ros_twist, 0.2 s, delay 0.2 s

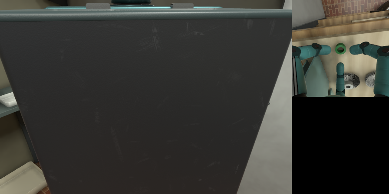R 383 -563 858, 0 0 -100, -13 99 0, 44, tips 0 -30 139, 26 15 140, -26 15 139. Base. Camera -276 35 1366, 88 -16 -45, -19 -98 0

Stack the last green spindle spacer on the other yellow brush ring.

twist: {linear: {x: 0.001, y: 0.006, z: -0.004}, angular: {x: 0.00, y: 0.00, z: 0.00}}
gripper: {position: 0.040}
thumb: {thumb_x: 0.000, thumb_y: 0.013, thumb_z: 0.000}
index: {index_x: -0.013, index_y: -0.007, index_z: -0.001}
middle: {middle_x: 0.013, middle_y: -0.007, middle_z: -0.001}
cmd_vel: {linear: {x: 0.000, y: 0.000}, angular: {z: 0.00}}
